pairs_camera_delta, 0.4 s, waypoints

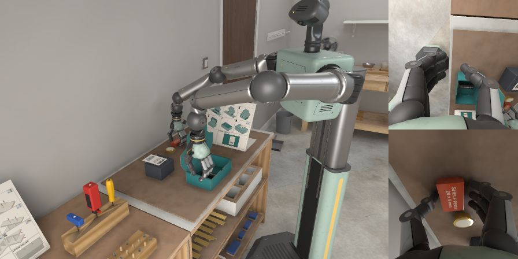R -115 81 1827, -2 95 30, 85 17 -50, 63, tips 0 -41 145, 23 39 146, 0 40 147, -23 39 147. L 19 179 1134, 4 92 40, -83 -19 52, 28, tips 0 24 145, 23 -22 147, 0 -22 147, -23 -22 147. Base. Camera 1654, -3 -92 -40

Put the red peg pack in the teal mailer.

R: position x=-1 y=+1 z=+0 rotation rx=+0.0 ry=+0.0 rz=+0.1 grip=-4 thumb thumb_x=+0 thumb_y=+3 thumb_z=+0 index index_x=+0 index_y=-3 index_z=+0 middle middle_x=+0 middle_y=-4 middle_z=+0 ring ring_x=+0 ring_y=-4 ring_z=+0 | L: position x=+0 y=+0 z=+0 thumb thumb_x=+0 thumb_y=+0 thumb_z=+0 index index_x=+0 index_y=+0 index_z=+0 middle middle_x=+0 middle_y=+0 middle_z=+0 ring ring_x=+0 ring_y=-1 ring_z=+0 | base forward=+0 left=+0 turn_left=+0.0
